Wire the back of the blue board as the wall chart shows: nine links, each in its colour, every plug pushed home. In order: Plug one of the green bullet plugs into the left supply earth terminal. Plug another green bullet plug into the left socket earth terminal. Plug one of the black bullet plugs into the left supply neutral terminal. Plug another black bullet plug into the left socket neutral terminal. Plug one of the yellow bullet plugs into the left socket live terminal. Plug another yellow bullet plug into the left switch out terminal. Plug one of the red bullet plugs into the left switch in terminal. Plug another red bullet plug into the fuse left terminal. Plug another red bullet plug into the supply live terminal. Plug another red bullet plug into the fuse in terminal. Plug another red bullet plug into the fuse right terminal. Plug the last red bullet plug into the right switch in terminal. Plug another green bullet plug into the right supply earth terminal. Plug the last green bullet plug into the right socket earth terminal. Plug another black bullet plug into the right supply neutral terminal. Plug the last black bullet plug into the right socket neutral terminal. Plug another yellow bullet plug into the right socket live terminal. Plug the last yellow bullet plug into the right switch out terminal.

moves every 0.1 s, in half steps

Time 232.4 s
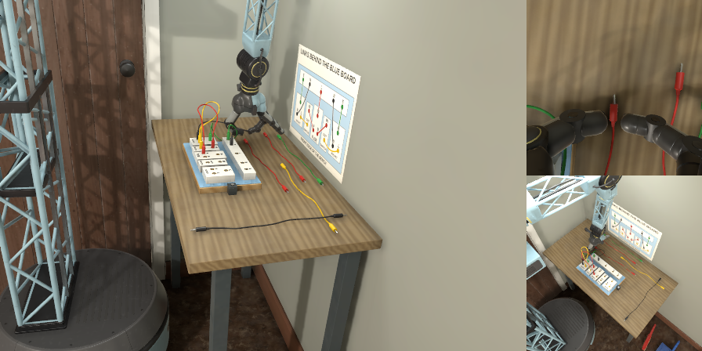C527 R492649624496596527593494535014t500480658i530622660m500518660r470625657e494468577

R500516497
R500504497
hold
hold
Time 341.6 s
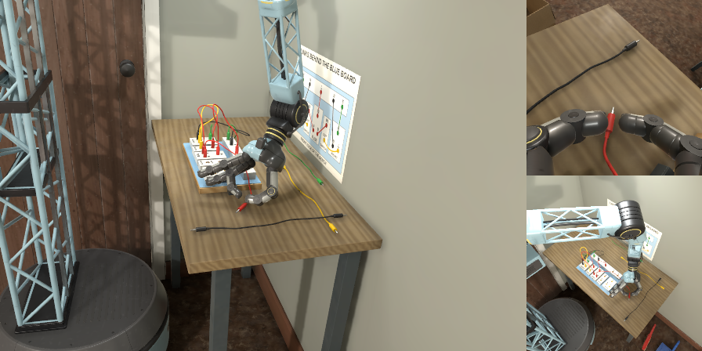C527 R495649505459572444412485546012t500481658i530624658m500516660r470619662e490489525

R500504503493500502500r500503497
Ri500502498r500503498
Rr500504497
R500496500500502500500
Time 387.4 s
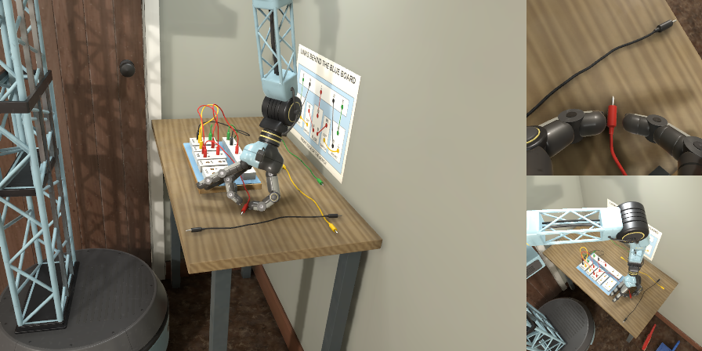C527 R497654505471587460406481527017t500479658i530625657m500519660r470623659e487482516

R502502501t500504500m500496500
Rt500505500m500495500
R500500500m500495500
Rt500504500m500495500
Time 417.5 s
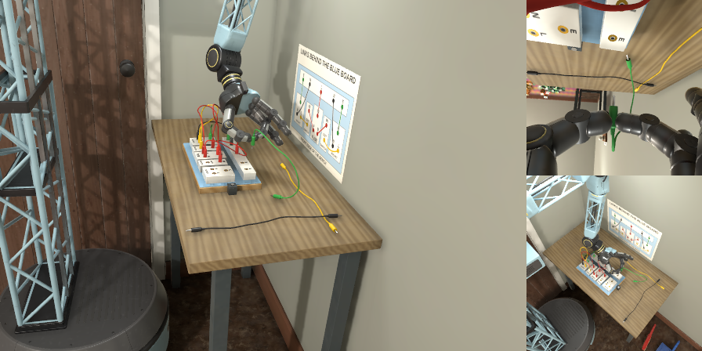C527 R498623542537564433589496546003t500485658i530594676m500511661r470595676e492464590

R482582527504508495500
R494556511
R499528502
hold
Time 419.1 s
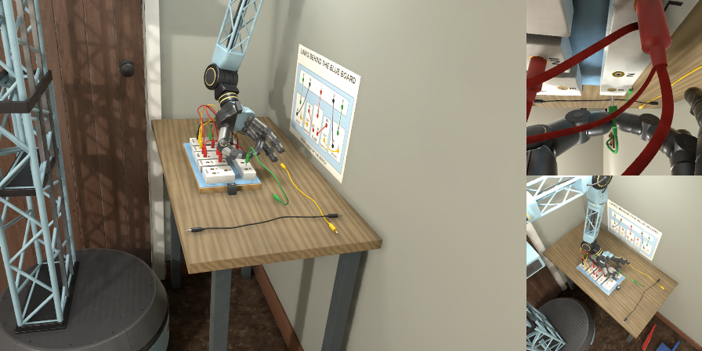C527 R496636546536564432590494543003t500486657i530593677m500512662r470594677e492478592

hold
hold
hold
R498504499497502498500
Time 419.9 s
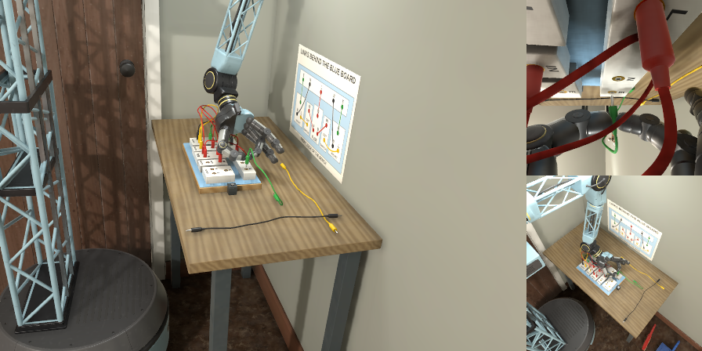C527 R496637546537561430591493542003t500486658i530593677m500512662r470595676e491481594

R498508499
R500510500
R500508500
Ri500501499m500486492
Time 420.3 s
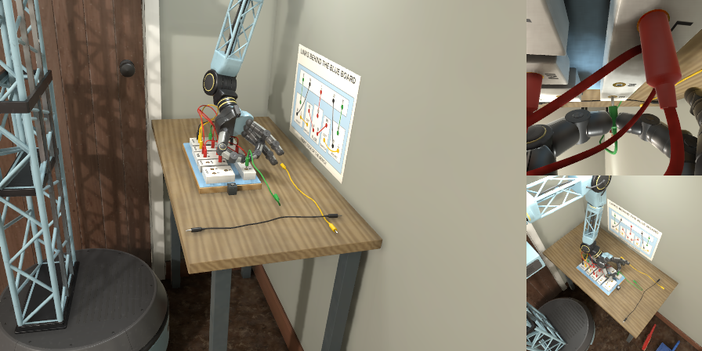C527 R496639546538561430590492542003t500486658i530593677m500512661r470595676e491483594

R500502500m500487492
Rt500507496
Rt500508496m500486492
Rt500510495m500483490
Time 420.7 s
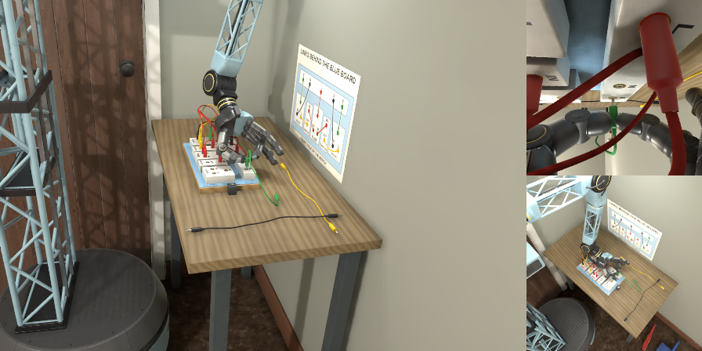C527 R496639546538561430590492542003t500485658i530594676m500512661r470595676e491483594

Rt500511494m500481488
Rt500513493m500479486
Rt500514491m500477484
Rt500515490m500475482
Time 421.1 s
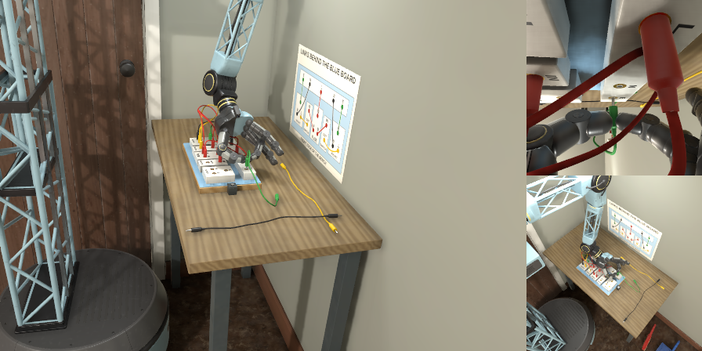C527 R496639546537561430590493542003t500486658i530594676m500512661r470595676e491483594

Rm500474482
hold
hold
R500502500
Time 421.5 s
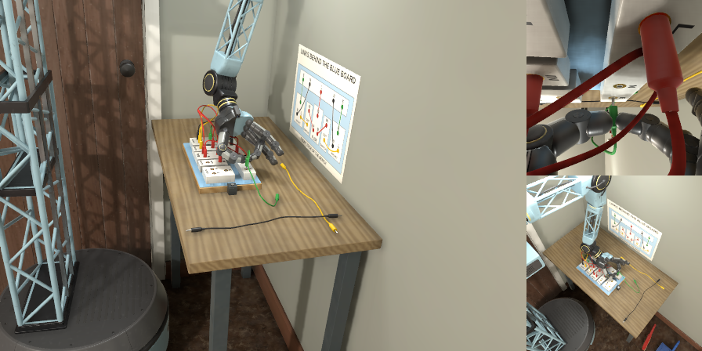C527 R496639546537561430590493542003t500486658i530594676m500512662r470595676e491483594

R500504500502500501500
R500506500505500504500
R501506498509500504500
R501506498511500506500
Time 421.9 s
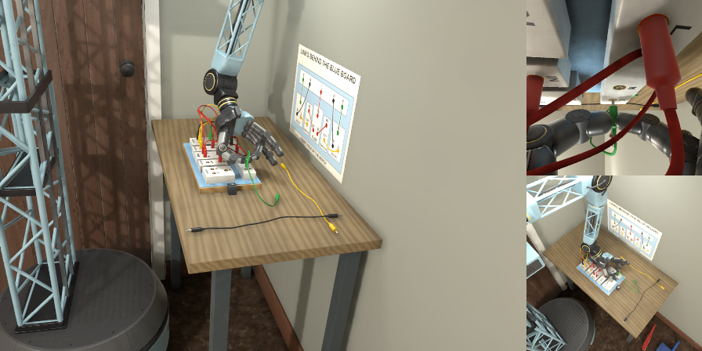C527 R496640546536564432591493542003t500486658i530594676m500512662r470595676e492481592

R501502498509502504500
R500500500504500501500
R498502499498500499500
Rt500514491i500500501m500476483r500499500
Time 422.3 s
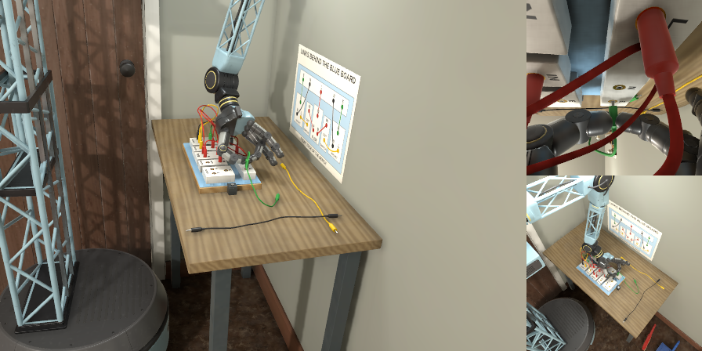C527 R496640546535566434591493541003t500486658i530594676m500512662r470595676e492480590

Rt500516490m500474482
hold
R500500500
Rr500501500
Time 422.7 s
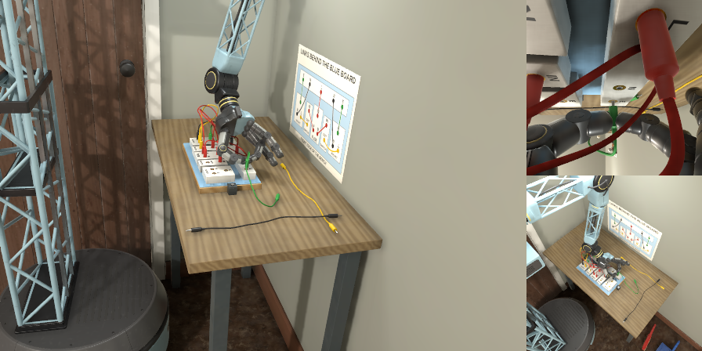C527 R496640546535566434591493541003t500486658i530595677m500512662r470594676e492480590

Rt500509495m500485491
Rt500501499m500498499r500499500
Rt500499500m500501500r500499500
hold
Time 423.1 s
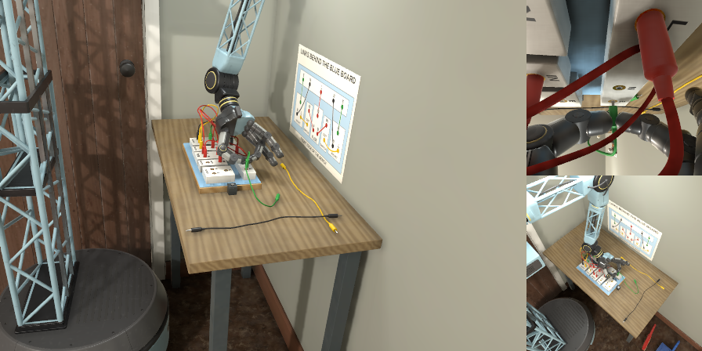C527 R496640546535566434591493541003t500485658i530594677m500512662r470593676e492480590

Rt500498500m500502500
Rt500498500m500502500
Rt500495500i500507496m500505500r500508497
Ri500517491m500505499r500519490
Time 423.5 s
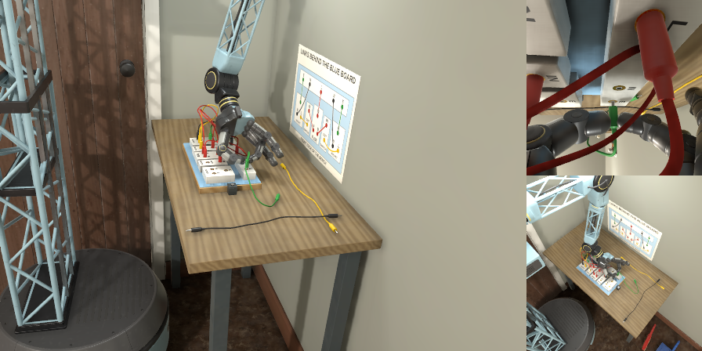C527 R496640546535566434591493541008t500483658i530595676m500514662r470595676e492480590

Ri500521487
Ri500519487r500519488
Ri500513490m500500499r500515489
Ri500510492
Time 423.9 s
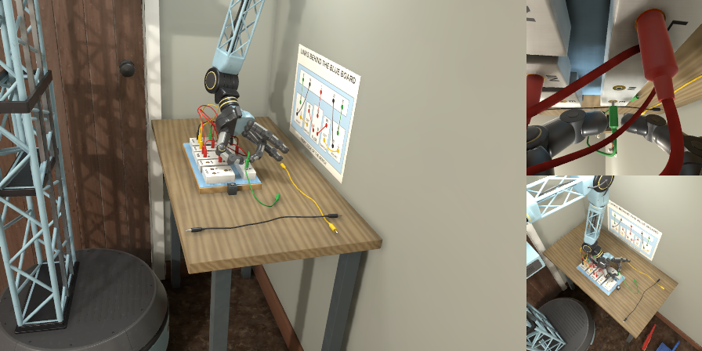C527 R496640546535566434591493541014t500480658i530618662m500518661r470618663e492480590

Rr500506495
Ri500504497r500503497
R500496500506498505500r500502498
R501488498521494516500
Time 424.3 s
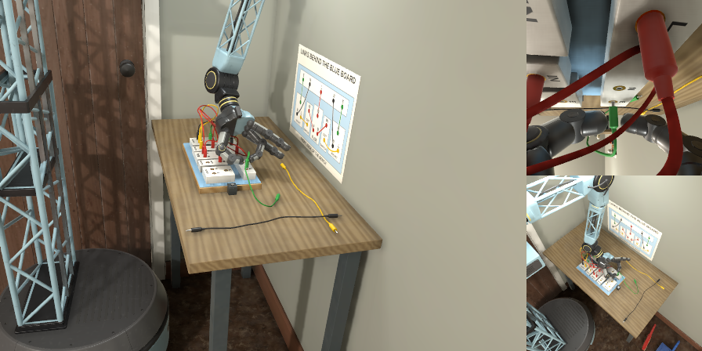C527 R496640546535568435591493542014t500480658i530625657m500517660r470624658e493479589

R502480494535492526500
R503476492543490532500
R502480494538492529500
R502488497522496514500
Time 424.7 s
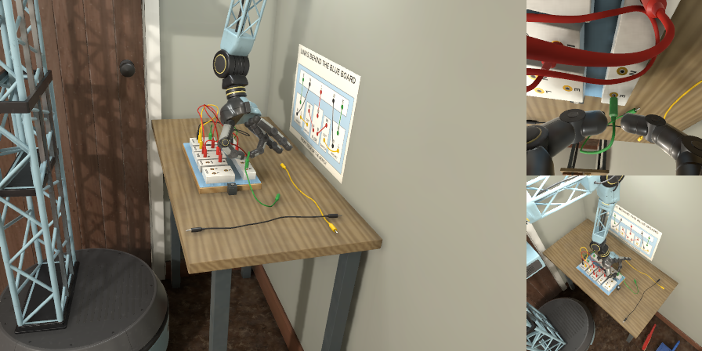C527 R496636545522588457588500547014t500480658i530625657m500517660r470624657e494461570

R500496500
hold
R500500500502500501500
R501500498
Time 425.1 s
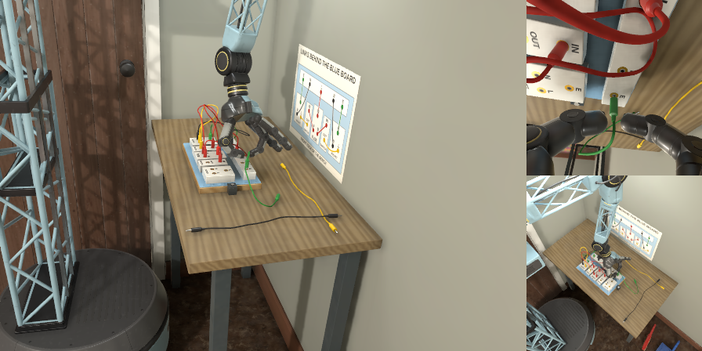C527 R496636546521589461588500547014t500480658i530625657m500517660r470624657e494459566

hold
Rt500503500m500497500
Rt500505500m500495500
R500500500t500505500m500495500
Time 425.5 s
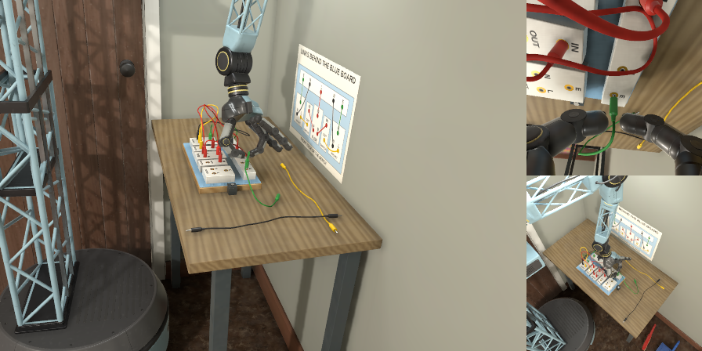C527 R496636546521590461588500547010t500482658i530625657m500515660r470624657e494459566

Rt500505500m500495500
Rt500504500m500495500
Rt500504500m500495500
R500502500t500504500m500496500
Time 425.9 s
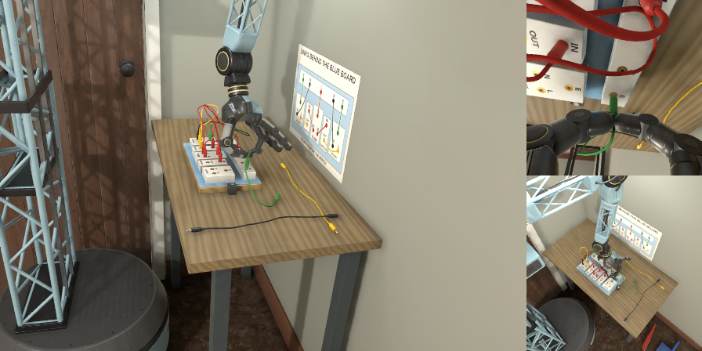C527 R496636546521590461588500547000t500487658i530625657m500510660r470624657e494459566

R500508500t500504500m500497500
R500512500t500503497i500499501m500493496r500499502
R500514500t500509494i500496504m500484490r500495504
R500518500t500511493i500493506m500481488r500493506
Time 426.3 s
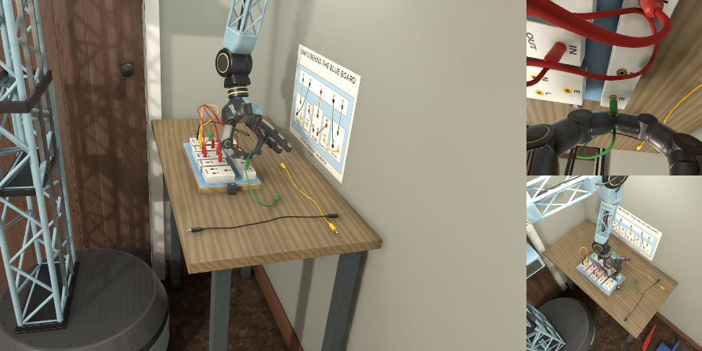C527 R496637546521589461588500547000t500488658i530624657m500509661r470624657e495460566

R498522499t500512493i500491507m500480488r500492506
R498522499i500492506r500492506
Ri500492506m500479487r500492506
Ri500492505r500492505
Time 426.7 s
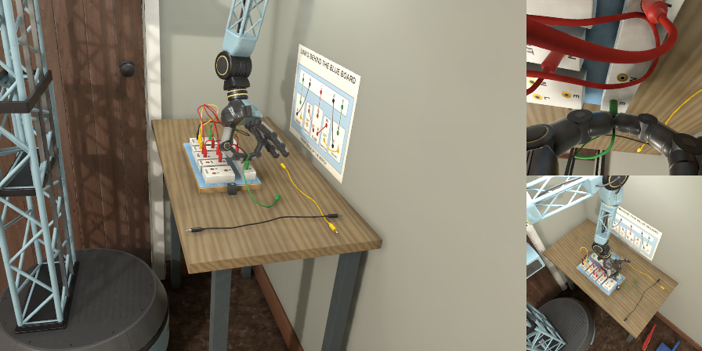C527 R496639546521589460588500547000t500488658i530614666m500509660r470614665e495462566

Ri500492505r500492505
Rr500492505
Rt500509495i500497502m500484491r500496503
R501508498t500503498i500501500m500494497r500501499
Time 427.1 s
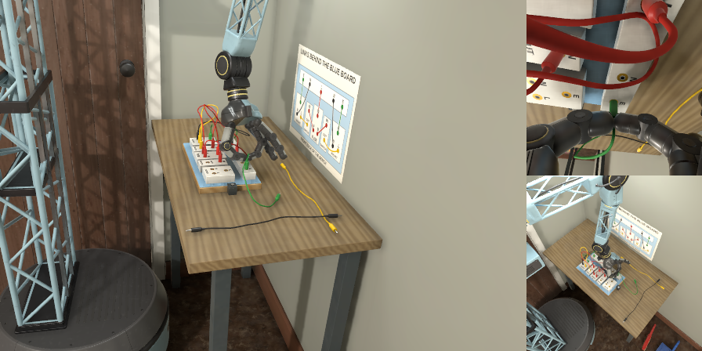C527 R496639546521589460588500547000t500488658i530606671m500509660r470605671e495462566

R499500502t500499500i500503498m500500501r500505497
R493482512m500501500
R484460531t500499500m500502500r500503498
R467440560500502500500t500496500i500507495m500505500r500506496
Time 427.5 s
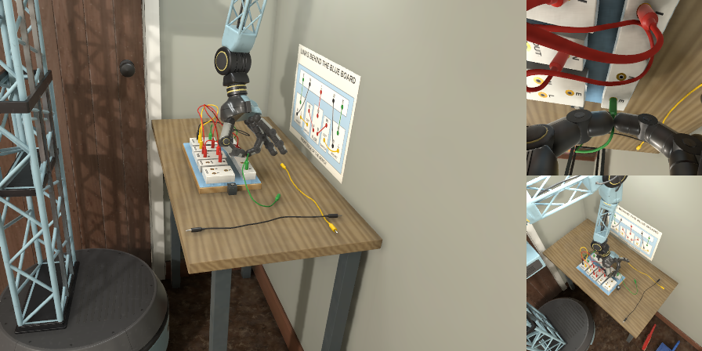C527 R494635549521590461588500547000t500487658i530609669m500510660r470609668e494458567

R461434576503502502500t500493500i500511492m500508500r500510493e484434551
R487450540518508509500t500494500i500512491r500511492e484430501
R519474492534514515500i500509493r500510493e488436429
R537486460541516518500i500506495r500506495
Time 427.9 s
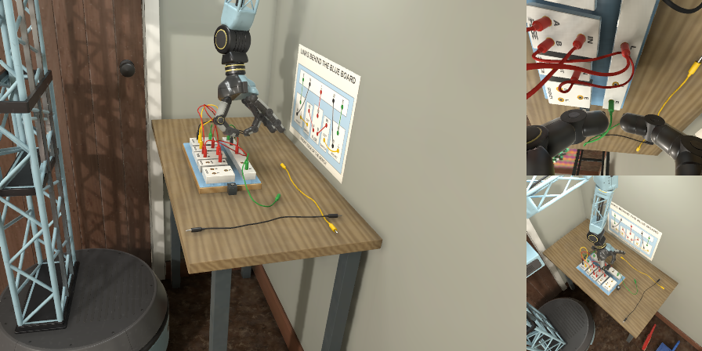C527 R491625558514595471591499542013t500481658i530621660m500517660r470620661e491444566

R542494451544516518500i500504497r500504497e487464388
R542504447545520516500r500502498e487486390
R544510441546522515500i500501499
R553516430550526510500
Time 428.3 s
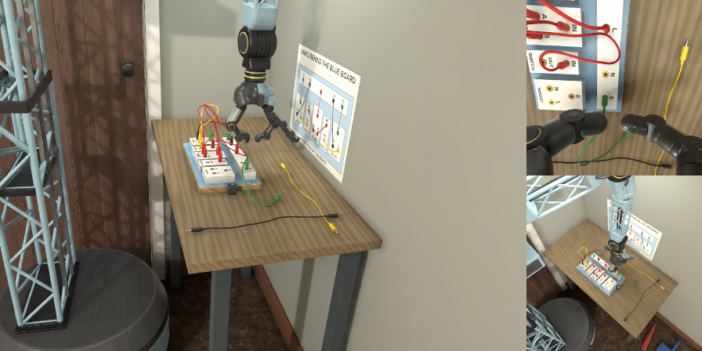C527 R500625548500600501596499529014t500480658i530625657m500518660r470623659e489440545

R556522425555530506500r500503497
R552526424558534503500i500503497r500503497e479572354
R544532431558536496500e475588364
R541538438558536489500e473608377
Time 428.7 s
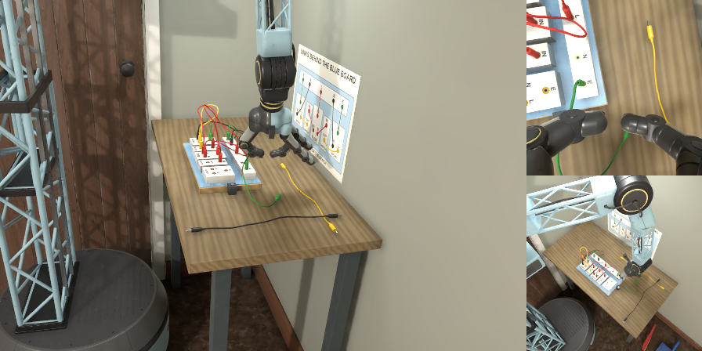C527 R511630534502592539600496504015t500480658i530622660m500518660r470620661e486453519

R538548443555532484500r500503497e467618390
R530562453543528482500e461628398
R523574462534524485500r500503497
R515570476524516488500
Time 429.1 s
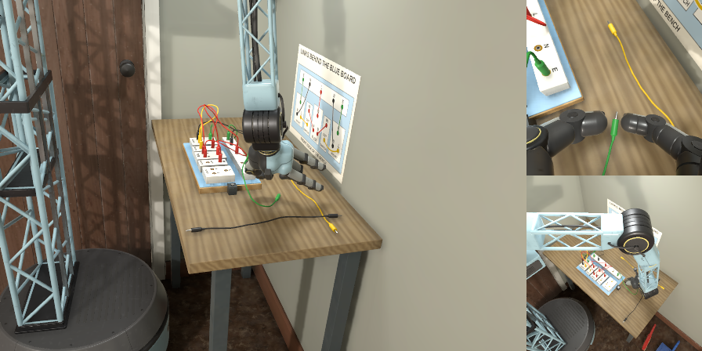C527 R518642525521574564598489482015t500480658i530622659m500518660r470619662e479479500

R507556488r500503497
R501534496502504497500r500503497
Rr500503497
R498504499r500503497
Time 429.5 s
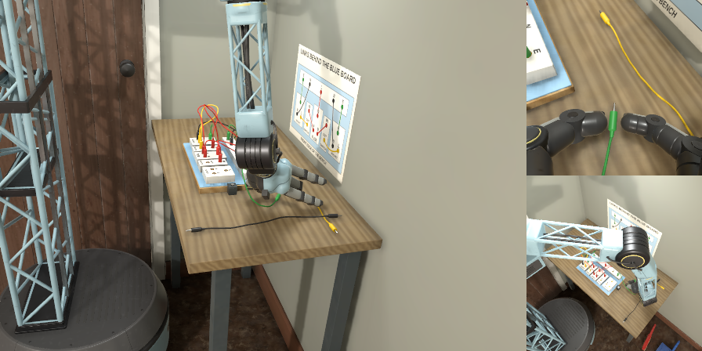C527 R519650524525570567597487478015t500480658i530622659m500518660r470617664e477490497

Rr500504496
hold
R502502501500502500500r500506495
R501506498500504500500
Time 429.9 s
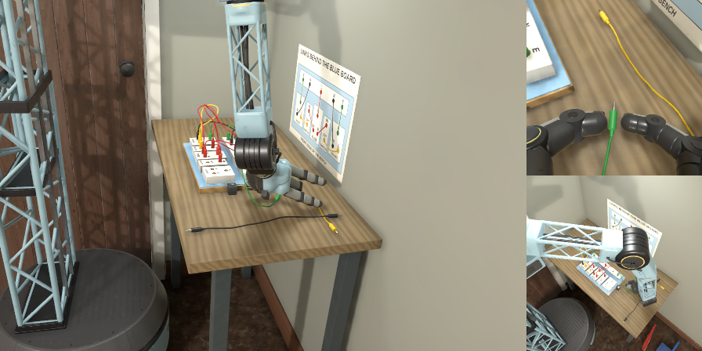C527 R519651523525570567596487477015t500480658i530622659m500518660r470616665e476490497

R501510498500504500500
R501512498500506500500r500505496
R503510500r500505496
R500510500r500505496e491512488
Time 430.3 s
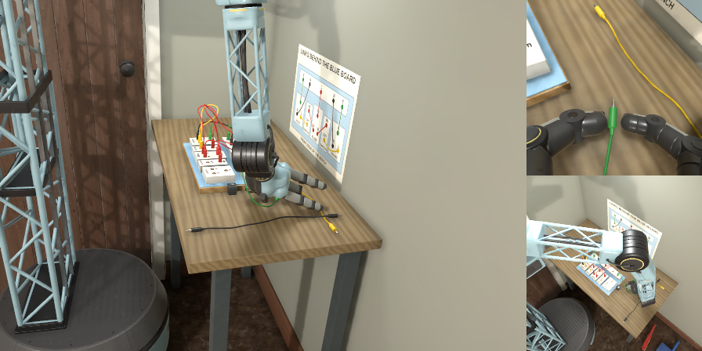C527 R520653523528570566596487473015t500480658i530622659m500518660r470620661e476492496

R500510500r500505496e493510492
R500512500498502499500e497510498
R500512500
R500510500
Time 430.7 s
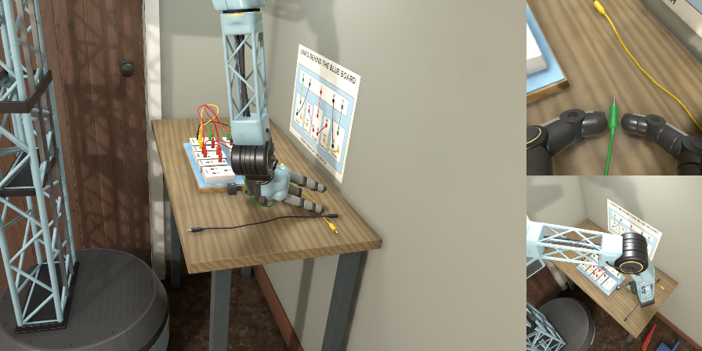C527 R520655523528570566595487473014t500480657i530622659m500518660r470623658e475494495

R500498500500500500500t500500501r500502498
R501498498
hold
hold
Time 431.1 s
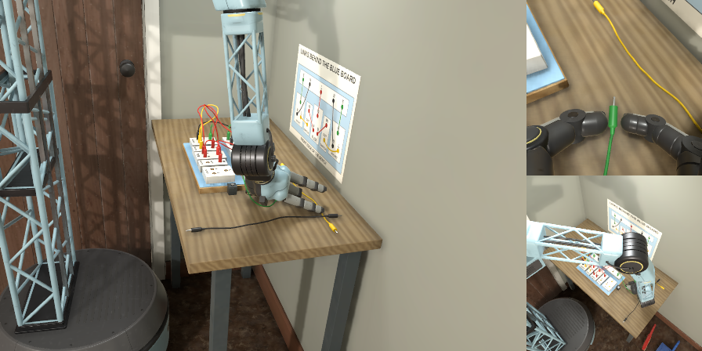C527 R520655523528570566595487473014t500480658i530622659m500518660r470623659e475494495

hold
hold
Rt500502500i500503498m500497500r500502498
Rt500505500m500495500
R500502500m500495500
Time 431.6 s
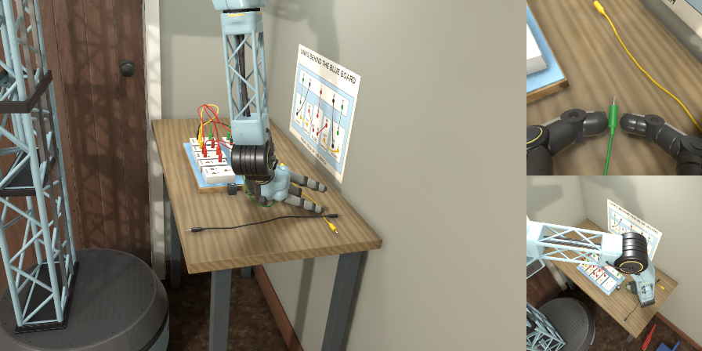C527 R520655523528570566595487473011t500482658i530623658m500516660r470622659e475494495

Rt500504500m500495500
Rt500504500m500495499
Rm500495499
Rt500502498i500499501m500494496r500502498
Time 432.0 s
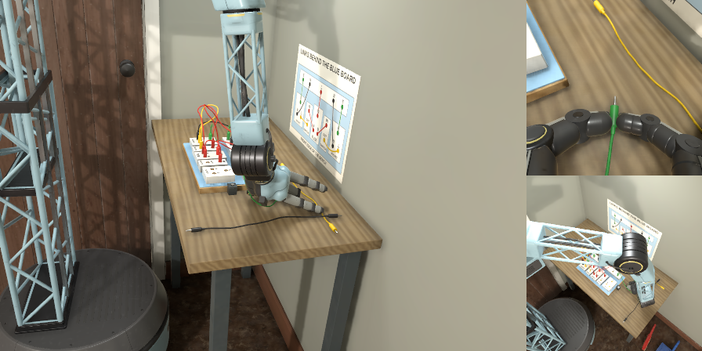C527 R520655523528570566595487473004t500485658i530625657m500512661r470622659e475494495

Rt500508495i500494505m500484491r500499501
Rt500513491i500493506m500477485r500495504
Rt500511493i500492506m500480488r500491507
Rt500513492i500492506m500479486r500491507
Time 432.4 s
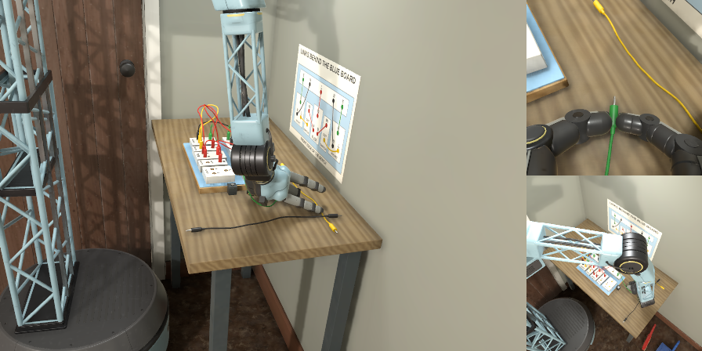C527 R520655523528570565595487473003t500485658i530618662m500512661r470619662e475494495

Rt500514491i500492506m500476484r500492506
Rt500515490i500492505m500475483r500492506
Ri500492505
R499500502i500492505r500492506
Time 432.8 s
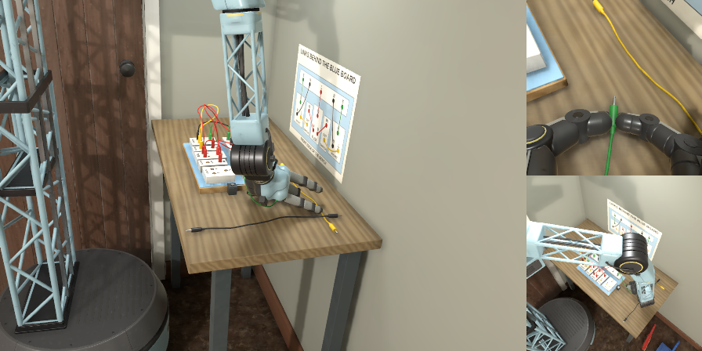C527 R520655523529570565595486473003t500485658i530608669m500511661r470617664e475494495

R499496502i500492505
R497488500i500492505r500492506
R497480498i500492504
R496472492i500494503
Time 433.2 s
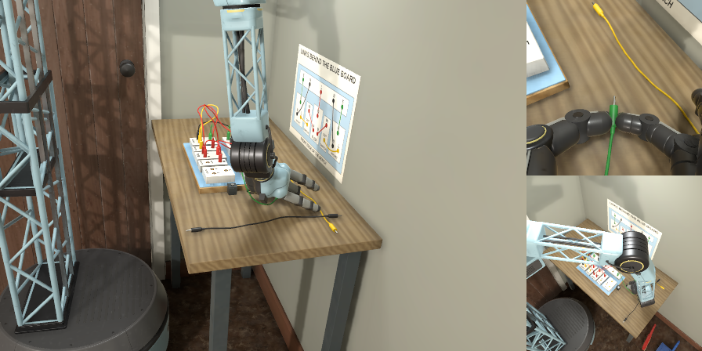C527 R520652523529570565595486473003t500485658i530599674m500511661r470610669e475491495

R494464488t500512493i500495502m500480487r500497502
R496464485t500509495i500494502m500485491r500497502
Rt500508495i500496502m500487492r500498501
R500494497i500498501
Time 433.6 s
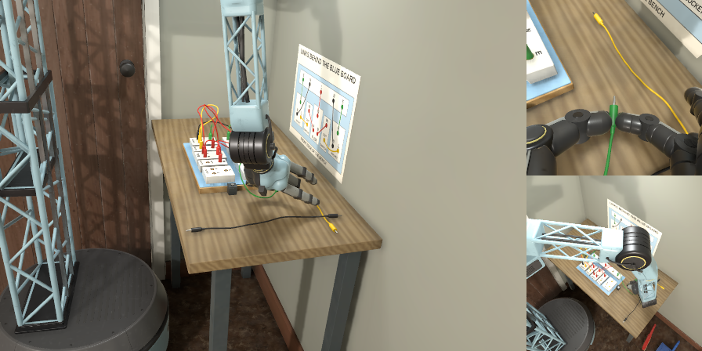C527 R519646520529570565595487473003t500485658i530593677m500511661r470607671e475485494

Ri500501500r500501499
hold
hold
R495488504492492494500
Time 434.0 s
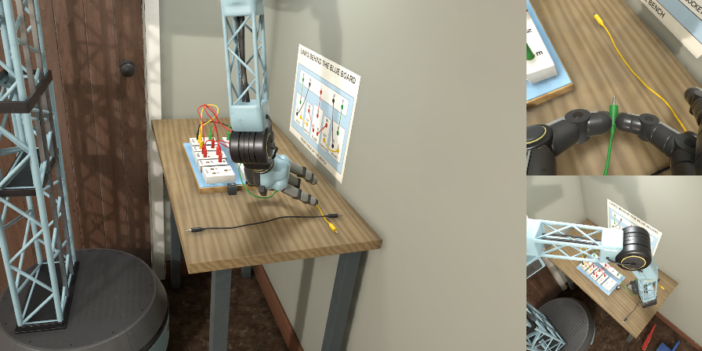C527 R519646520528570566595487473003t500485658i530594677m500511661r470602674e475485494

R488472509481482486500e499446494
R482460511474474478500t500509495i500501499m500485491e488426476
R479454512470470473500t500508495m500486492e475426464
R479454512470472470500t500510494m500484490e470430463
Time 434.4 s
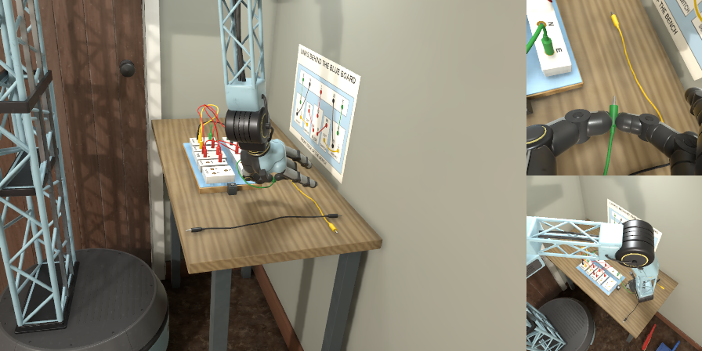C527 R515639522529576558595469493003t500485658i530594676m500511661r470602674e472472489

R479460512476474472500t500511493m500481488e464446458
R479468512480476473500t500513492m500479486
R481472508483476472500t500515491m500476484
R480476507483476472500t500516490m500475483
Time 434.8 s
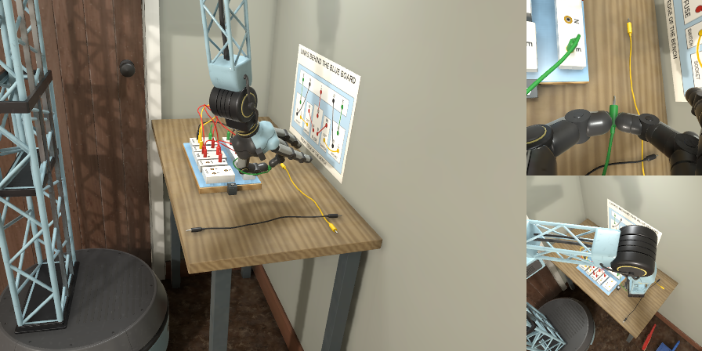C527 R511631524536578551585450517003t500485658i530594676m500511661r470602674e463464478

R480478510484476471500
R478476513486472469500m500475482e467494468
R473476512487468468500e500486503
R471478516484464468500e524478528
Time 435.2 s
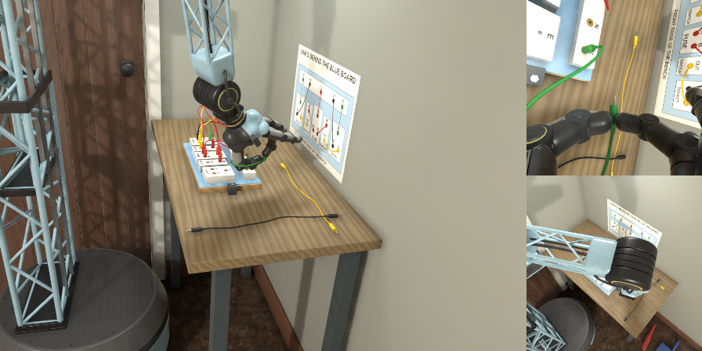C527 R507626526544574550565435539003t500485659i530595676m500511661r470602674e457461473

R467480520475452466500
R463478520468444466500
R462482517466440469500
R466490519464440471500
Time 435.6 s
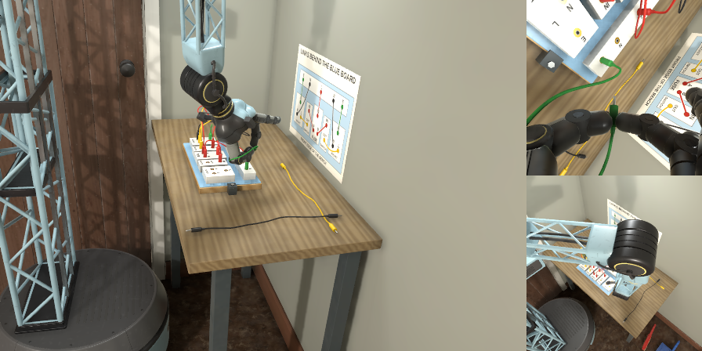C527 R499621530542575551527436572003t500485659i530595676m500511661r470602674e462455479

R470494520466438469500
R468496519468434466500
R466496515470432460500e519494524
R469498514474428455500e514506515
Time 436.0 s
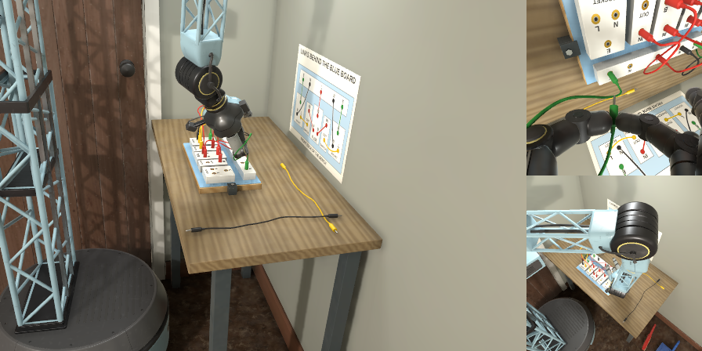C527 R492620534538577552472456585003t500485659i530595676m500511661r470602674e467452486

R468504516479424452500e508518503
R466510515486424449500
R466524515493426450500
R466552515499436454500
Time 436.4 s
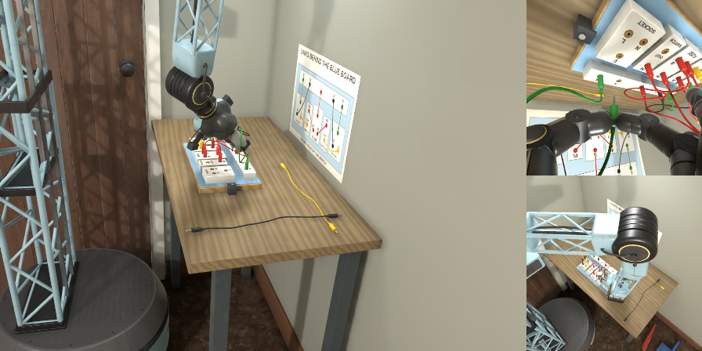C527 R485623537533570564419486557003t500485659i530595676m500511661r470602674e469458486

R469572514502450464500
R482566507502474481500
R494544501502492494500
R499520502
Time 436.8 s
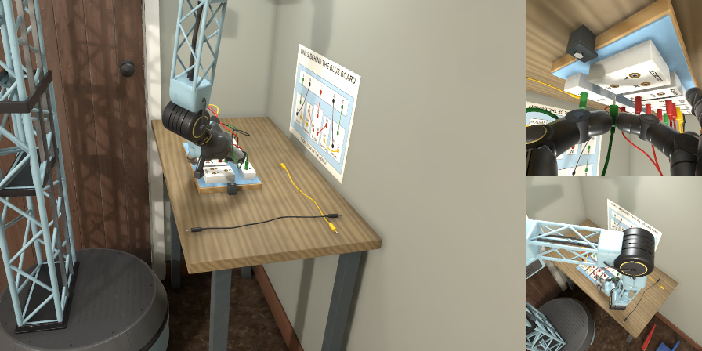C527 R480635540528563572407501536003t500485659i530595676m500511661r470602674e469476485

Rt500513492i500498501m500479487r500504497
R500500500t500509495i500496502m500484491r500503498
Rt500508495i500498501m500486492r500504497
R500500500497500500500
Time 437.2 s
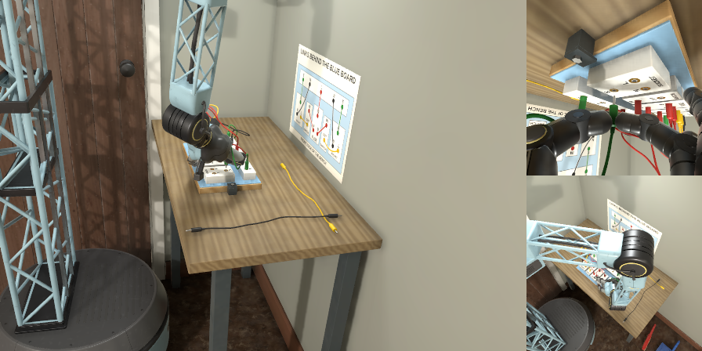C527 R480636540528563572407501536003t500485659i530592677m500511662r470601674e469477485

R502504501489500504500i500502499r500506496
R502504501485502506500
Rt500510494m500484490
Rt500509495m500486492
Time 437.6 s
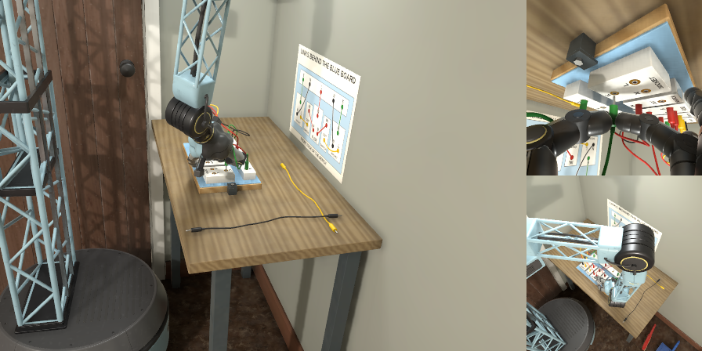C527 R481637540527569567407501537003t500485659i530594677m500511662r470602674e471473487

R500504500
R500508500
R500510503
R500510500
